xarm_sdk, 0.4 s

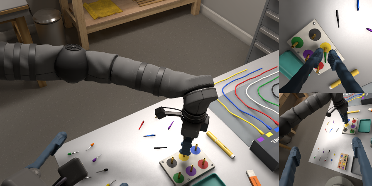R 419 -85 375, 44 69 -57, 66 -69 -31, 124. L 700 104 66, -1 0 -100, 47 88 0, 12. Camera 453 -341 798, 15 69 -71, 98 -21 0
right.set_servo_cartesian([419.1, -84.9, 375.2, -151.4, -49.2, 21.4])
right.set_gripper_position(850)
left.set_servo_cartesian([699.7, 104.0, 65.8, -179.9, -0.3, 152.2])
left.set_gripper_position(82)

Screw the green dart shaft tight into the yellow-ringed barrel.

left.set_servo_cartesian([699.8, 104.0, 65.8, -179.9, -0.3, 152.1])
left.set_gripper_position(0)
